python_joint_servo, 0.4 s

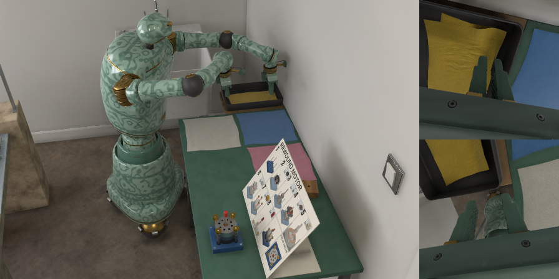R joints 120 4 -98 92 -98 81 -141, 470 100 123, 2 24 -97, 40 -89 -22, 35. L joints 102 29 -83 64 117 -111 95, 670 231 74, 9 3 -100, 40 -91 1, 8. Torso joints 198. Base. Camera 953 -1691 1335, -24 74 -63, 96 29 -2
right.servo_j([2.102, 0.072, -1.712, 1.607, -1.714, 1.415, -2.453])
right.gripper.move(0.035)
left.servo_j([1.779, 0.504, -1.440, 1.123, 2.038, -1.936, 1.654])
left.gripper.move(0.008)
torso.move(0.198)
base.move(0.000, 0.000, 0.000)

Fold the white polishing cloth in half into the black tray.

right.servo_j([2.129, 0.200, -1.744, 1.815, -1.749, 1.415, -2.387])
right.gripper.move(0.038)
left.servo_j([1.861, 0.491, -1.477, 1.283, 2.138, -2.004, 1.864])
left.gripper.move(0.017)
